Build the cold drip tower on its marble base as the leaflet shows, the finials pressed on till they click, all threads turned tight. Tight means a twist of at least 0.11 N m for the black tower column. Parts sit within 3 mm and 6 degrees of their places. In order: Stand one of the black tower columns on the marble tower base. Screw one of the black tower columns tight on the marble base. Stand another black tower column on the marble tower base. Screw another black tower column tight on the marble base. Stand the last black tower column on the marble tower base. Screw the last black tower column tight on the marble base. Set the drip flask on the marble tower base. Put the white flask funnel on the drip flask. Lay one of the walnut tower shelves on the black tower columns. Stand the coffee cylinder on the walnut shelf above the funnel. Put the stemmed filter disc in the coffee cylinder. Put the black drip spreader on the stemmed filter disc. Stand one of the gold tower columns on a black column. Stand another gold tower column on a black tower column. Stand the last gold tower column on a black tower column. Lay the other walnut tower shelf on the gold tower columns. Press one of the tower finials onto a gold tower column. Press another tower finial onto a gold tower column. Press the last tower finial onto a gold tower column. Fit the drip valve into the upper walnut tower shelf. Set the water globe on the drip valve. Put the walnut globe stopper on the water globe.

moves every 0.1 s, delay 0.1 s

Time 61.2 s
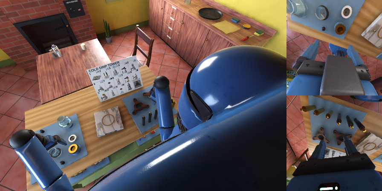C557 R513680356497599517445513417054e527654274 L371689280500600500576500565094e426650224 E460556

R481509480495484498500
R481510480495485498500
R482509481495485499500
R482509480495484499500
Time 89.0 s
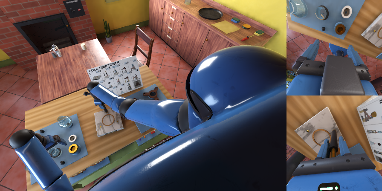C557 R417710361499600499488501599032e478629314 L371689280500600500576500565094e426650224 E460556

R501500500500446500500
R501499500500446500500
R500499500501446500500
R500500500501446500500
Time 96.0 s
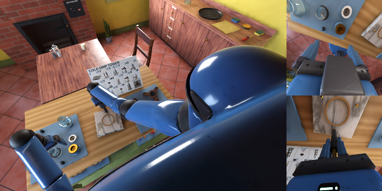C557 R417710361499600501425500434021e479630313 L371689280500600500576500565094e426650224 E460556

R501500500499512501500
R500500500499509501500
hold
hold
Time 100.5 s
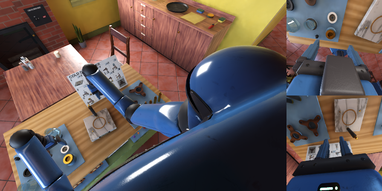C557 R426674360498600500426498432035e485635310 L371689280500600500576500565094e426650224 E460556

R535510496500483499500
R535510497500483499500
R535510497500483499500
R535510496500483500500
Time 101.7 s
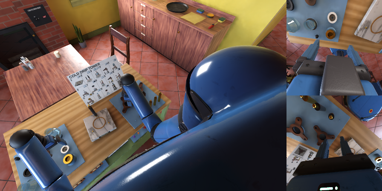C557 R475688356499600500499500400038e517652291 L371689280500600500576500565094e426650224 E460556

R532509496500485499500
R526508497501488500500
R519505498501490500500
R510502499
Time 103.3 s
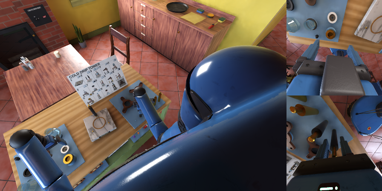C557 R488715354500600500520500402038e523654283 L371689280500600500576500565094e426650224 E460556

R500502500
hold
hold
R501500500500500500462
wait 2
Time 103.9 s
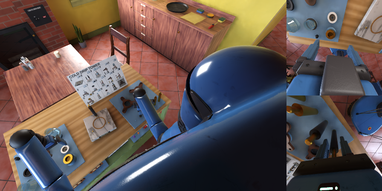C557 R488716354500600500520500402038e523654283 L371689280500600500576500565094e426650224 E460556

hold
hold
hold
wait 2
R499487499
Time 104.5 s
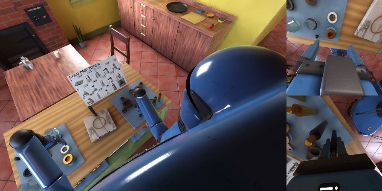C557 R488716354500600500520500402022e523654283 L371689280500600500576500565094e426650224 E460556

R497477499500499500500
R489478497500496500500
R478483494500493500500
R466489491500489500500
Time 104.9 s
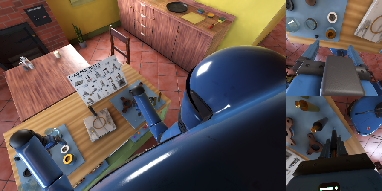C557 R484708353500600500524500403022e523654283 L371689280500600500576500565094e426650224 E460556

R457494490500486500500
R453497489499485501500
R453498488499485501500
R453497488500484500500
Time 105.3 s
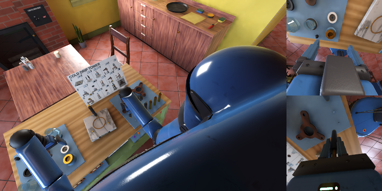C557 R463706347501600499547499412022e515652288 L371689280500600500576500565094e426650224 E460556

R453497488500484501500
R453497487500485501500
R453497487500485500500
R455496489500485500500
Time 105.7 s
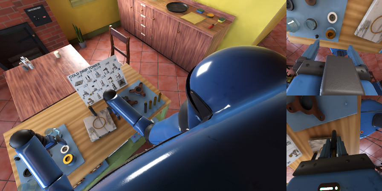C557 R441705342501600500567499426022e504649292 L371689280500600500576500565094e426650224 E460556

R458496490500487501500
R467497491500490501500
R477498493500492501500
R489499497
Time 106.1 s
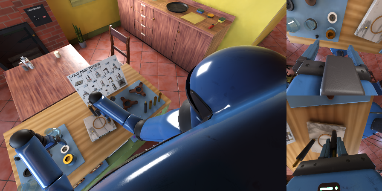C557 R428704338501600500578499437022e496646295 L372689280500600500576500565094e426650224 E460556

R498499499500499500500
R501499500
hold
hold
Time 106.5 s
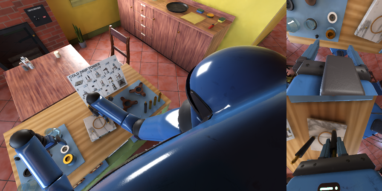C557 R426704337500600500579500439022e493645295 L371689280500600500576500565094e426650224 E460556

R500501500
R501503500
R502504500
R502504500
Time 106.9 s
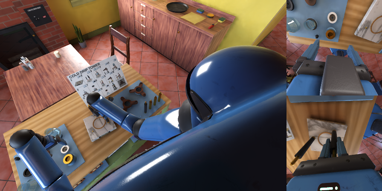C557 R426705338501600500579500439022e494645295 L371689280500600500576500565094e426650224 E460556

R501504500500500501500
R500504500
R500504500
R500504500
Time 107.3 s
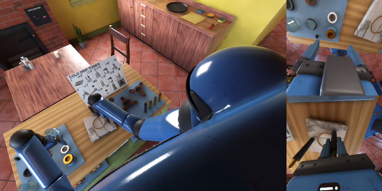C557 R426707338500600500579500439022e494645295 L371689280500600500576500565094e426650224 E460556

R500504500
R500503500
R501503500
R501503500
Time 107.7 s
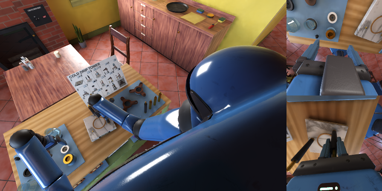C557 R426709338500600500579500439022e494645295 L371689280500600500576500565094e426650224 E460556

R501503500
R500499500500500500500
hold
hold
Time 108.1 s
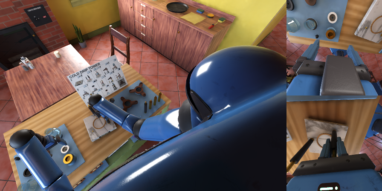C557 R426710338500600500579500439022e494645295 L371689280500600500576500565094e426650224 E460556

hold
hold
hold
R501499501500522500500
R501499501500544500500
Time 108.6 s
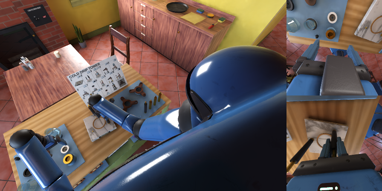C557 R426710338500600500576500435022e494645295 L371689280500600500576500565094e426650224 E460556

R501499501500551500500
R500499501499552500500
R500499501499552500500
R500499501499552500500
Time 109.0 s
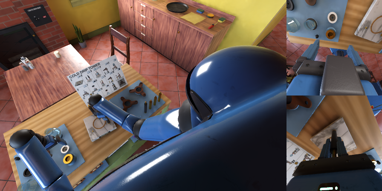C557 R426710338500600500498500400022e494645295 L371689280500600500576500565094e426650224 E460556

R500499501499552500500
R500499501499552500500
R500499501499552500500
R500499501499552500500
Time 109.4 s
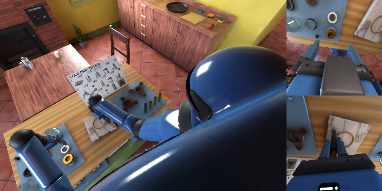C557 R426710338500600500427500431022e494645295 L371689280500600500576500565094e426650224 E460556

R501499501499553500500
R501499501499552500500
R501499501499552500500
R501499501499552501500
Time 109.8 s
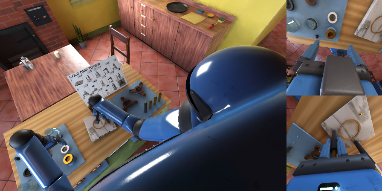C557 R426710338500600500400500494022e494645295 L371689280500600500576500565094e426650224 E460556

R501499501499552501500
R501499501499552501500
R501499501500552501500
R501499501500552500500
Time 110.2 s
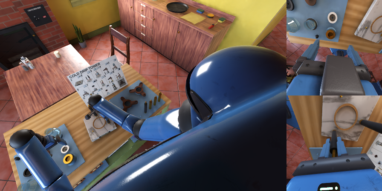C557 R426710338500600500433500574022e494645295 L371689280500600500576500565094e426650224 E460556

R501499501500552500500
R501499501500552500500
R501499501500552500500
R501499501500549500500
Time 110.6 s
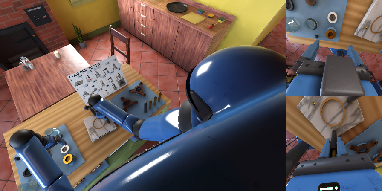C557 R426710338500600500496500600022e494645295 L371689280500600500576500565094e426650224 E460556

R501499501500530500500
R501498501500510500500
hold
hold
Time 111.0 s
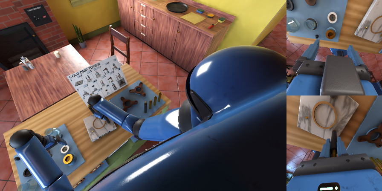C557 R426710338500600500533500595022e494645295 L371689280500600500576500565094e426650224 E460556

R501499500
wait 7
R500500500500500500511
hold
hold
hold
R500499500500495500500
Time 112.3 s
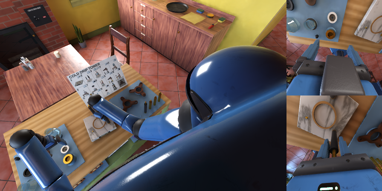C557 R426710338500600500533500594033e493645295 L371689280500600500576500565094e426650224 E460556

R501499500500475500500
R501499500500455500500
R501499500500447500500
R500499500500447500500
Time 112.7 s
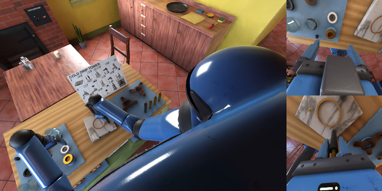C557 R426710338500600500486500599033e494645295 L371689280500600500576500565094e426650224 E460556

R500500500499447500500
R500500500499446500500
R500500500500446500500
R500500500500446500500
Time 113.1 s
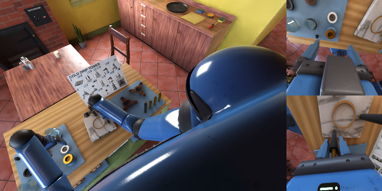C557 R426710338500600499417501556033e493645295 L371689280500600500576500565094e426650224 E460556

R501499500500446500500
R501499500500446500500
R500500500500447500500
R500500499500447500500
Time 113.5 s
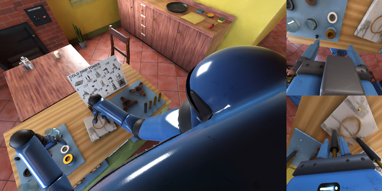C557 R426710338500600500403500477033e493645296 L371689280500600500576500565094e426650224 E460556

R500500500500446500500
R500500500500446500500
R500499500500446500500
R500499500500446500500
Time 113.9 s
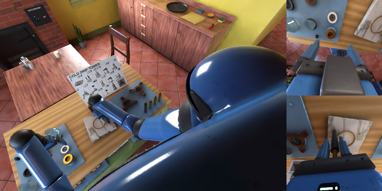C557 R426710338500600500452500413033e494645295 L371689280500600500576500565094e426650224 E460556

R500500500500446500500
R500500500500446500500
R500500500500447500500
R500500500500446500500
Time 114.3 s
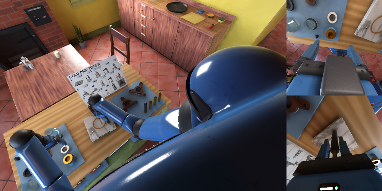C557 R426710338500600500532500405033e493645295 L371689280500600500576500565094e426650224 E460556

R500499500500446500500
R500499500500447500500
R500500500500447500500
R501500499500446500500
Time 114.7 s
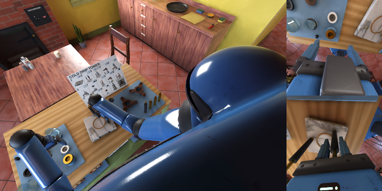C557 R426710338500600500592500460033e493645295 L371689280500600500576500565094e426650224 E460556

R501499499500446500500
R500500500500446500500
R500500500500446500500
R500500500500452500500
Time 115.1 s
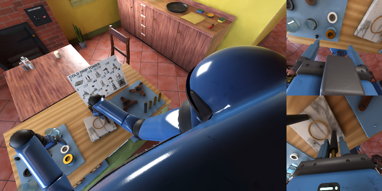C557 R426710338500600500595500531033e493645295 L371689280500600500576500565094e426650224 E460556

R500500500500472500500
R500499500500491501500
hold
R500500500500500500500
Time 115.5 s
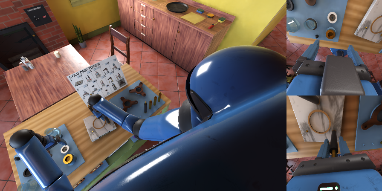C557 R426710338500600500571500570033e494645295 L371689280500600500576500565094e426650224 E460556

hold
hold
R500499500500500500468
hold
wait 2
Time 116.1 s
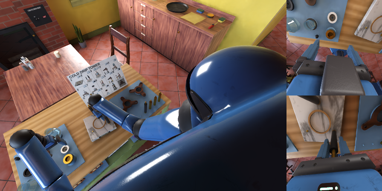C557 R426710338500600500571500571033e494645295 L371689280500600500576500565094e426650224 E460556

hold
R501500500
R501500500500506500500
R501500500500526500500
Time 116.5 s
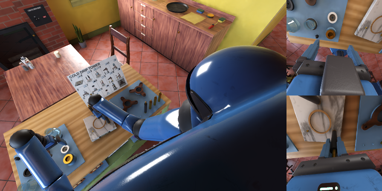C557 R426710338500600500573500568022e494645295 L371689280500600500576500565094e426650224 E460556

R501500500500545500500
R501500500500552500500
R501500500500553500500
R501500500500554500500
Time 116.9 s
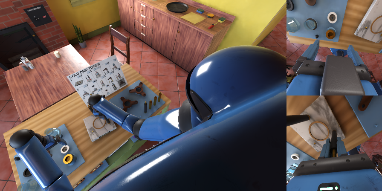C557 R426710338500600500600500500022e494645295 L371689280500600500576500565094e426650224 E460556

R501500500500554500500
R501500500500554500500
R500500500499554500500
R500500500499554500500
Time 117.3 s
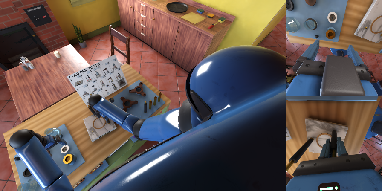C557 R426710338500600500574500433022e494645295 L371689280500600500576500565094e426650224 E460556

R500500500500554500500
R500500500500554500500
R500500501500554500500
R500500501500554501500
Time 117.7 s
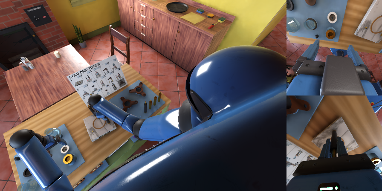C557 R426710338500600500500500400022e494645295 L371689280500600500576500565094e426650224 E460556

R500500501500554501500
R500500501500554500500
R500500501500553501500
R500500501500553501500
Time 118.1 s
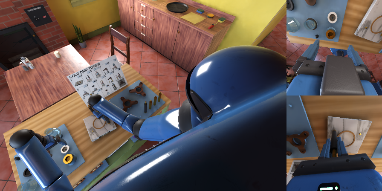C557 R426710338500600500420500440022e494645295 L371689280500600500576500565094e426650224 E460556

R500500502500554500500
R500499502500554501500
R500499502500554501500
R500499502500554500500
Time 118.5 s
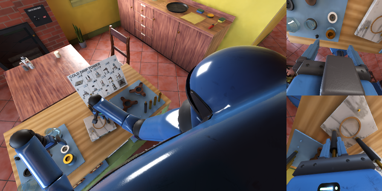C557 R426710338500600500400500509022e494645296 L371689280500600500576500565094e426650224 E460556

R501499502500554500500
R501499502500554501500
R501499502500554500500
R501499502500554500500
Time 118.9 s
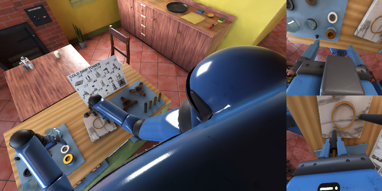C557 R426710338500600500440500580022e494645295 L371689280500600500576500565094e426650224 E460556

R501499501500554500500
R501499501500554500500
R502499501500549500500
R502499501500529500500
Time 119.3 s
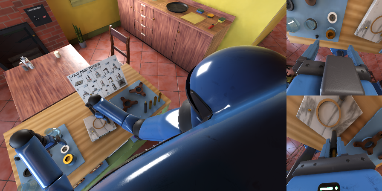C557 R426710338500600500517500598022e494645295 L371689280500600500576500565094e426650224 E460556

hold
hold
R501500500500500500500
hold
hold
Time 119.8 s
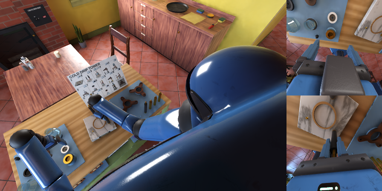C557 R426710338500600500534500594022e494645295 L371689280500600500576500565094e426650224 E460556

hold
hold
R500500500500500500500
hold
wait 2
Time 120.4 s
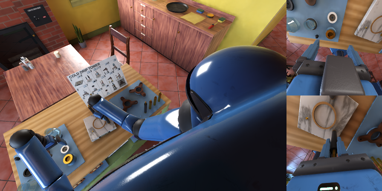C557 R426710338500600500534500594022e493645295 L371689280500600500576500565094e426650224 E460556

R500500500500500500511
hold
hold
hold
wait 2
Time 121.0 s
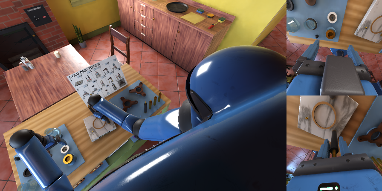C557 R426710338500600500534500594033e493645295 L371689280500600500576500565094e426650224 E460556

R501499500500492500500
R501499500500471500500
R501499500500454500500
R501499500500447500500
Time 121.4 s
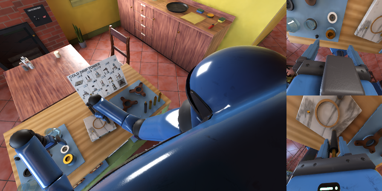C557 R426710338500600500505500600033e493645295 L371689280500600500576500565094e426650224 E460556

R501500500500446500500
R500500500500446501500
R500500500500446501500
R500499500500446500500
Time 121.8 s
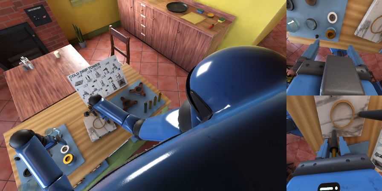C557 R426710338499600500422499563033e494645295 L371689280500600500576500565094e426650224 E460556

R500499500501446500500
R500500500501447500500
R501500500500447500500
R500500500500446500500
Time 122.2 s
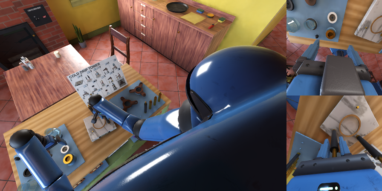C557 R426710338499600500400499496033e494645295 L371689280500600500576500565094e426650224 E460556

R500500500500446500500
R500500500500446500500
R500499500500446500500
R500499500501446500500
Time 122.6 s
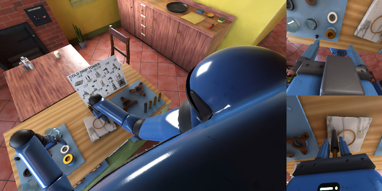C557 R426710338499600499445499417033e494645295 L371689280500600500576500565094e426650224 E460556

R500500500501446500500
R501500499500446500500
R500499499500447500500
R500500500500447500500
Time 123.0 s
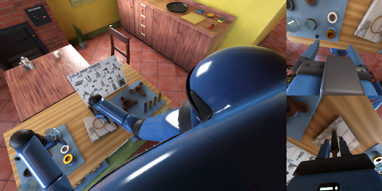C557 R426710338500600499515499401033e494645295 L371689280500600500576500565094e426650224 E460556

R500500500501446500500
R500499500501446500500
R500499500500446500500
R500500500500446500500
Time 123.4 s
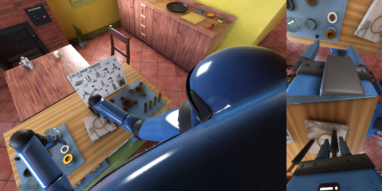C557 R426710338500600500583500444033e494645295 L371689280500600500576500565094e426650224 E460556

R501500500500446500500
R501500500500446500500
R500500500500446500500
R500500500500446500500
